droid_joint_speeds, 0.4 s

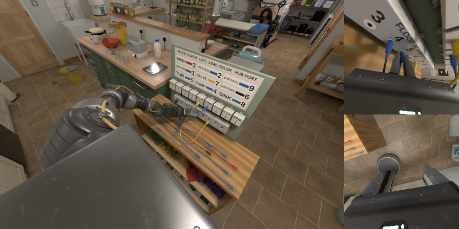R joints -20 134 30 127 -64 33 155, 389 -383 443, 0 0 -100, 0 -100 0, 110. L joints 40 59 -80 80 8 5 -59, 616 407 92, 79 -40 -46, 5 -70 71, 11. Torso joints 870. Base. Head 48 47. Camera 100 58 746, 46 51 -73, 74 -67 0

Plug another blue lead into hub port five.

[0.00, 0.00, 0.00, 0.00, 0.00, 0.00, 0.00, 0.00, 0.03, -0.03, 0.01, -0.05, -0.03, 0.01, -0.01, 1.00, 0.000, -0.001, 0.000, 0.002, 0.00, 0.00]
